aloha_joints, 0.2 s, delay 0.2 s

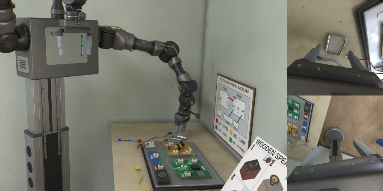R joints 151 14 -118 124 -46 42 -158, 373 -102 544, 0 0 -100, 0 -100 0, 110. L joints 68 68 -125 74 -44 9 -65, 312 621 43, -17 -4 -98, 24 -97 0, 86. Torso joints 924. Base. Camera 1452 -747 640, -71 67 -21, 68 73 2
[1.194, 1.183, -2.176, 1.292, -0.774, 0.165, -1.141, 0.78, 2.631, 0.247, -2.064, 2.167, -0.804, 0.742, -2.755, 1.00, 0.924, 0.000, 0.000, 0.000]

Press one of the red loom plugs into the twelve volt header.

[1.125, 1.137, -2.170, 1.224, -0.717, 0.187, -1.135, 0.78, 2.630, 0.246, -2.064, 2.166, -0.804, 0.742, -2.756, 1.00, 0.924, 0.000, 0.000, 0.000]
